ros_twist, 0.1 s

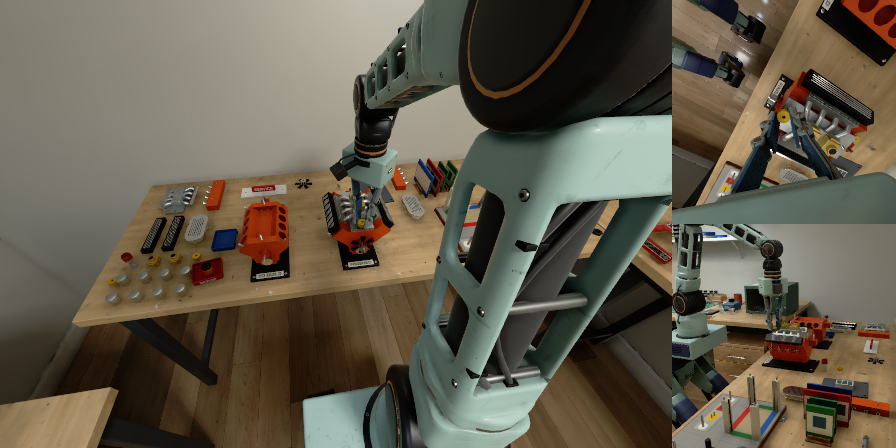R 435 -10 960, -1 1 -100, 69 72 0, 19. Base. Camera 0 123 1392, 70 -11 -71, -15 -99 0

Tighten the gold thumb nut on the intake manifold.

twist: {linear: {x: 0.000, y: 0.000, z: 0.000}, angular: {x: -0.02, y: 0.00, z: -2.20}}
gripper: {position: 0.012}
cmd_vel: {linear: {x: 0.000, y: 0.000}, angular: {z: 0.00}}
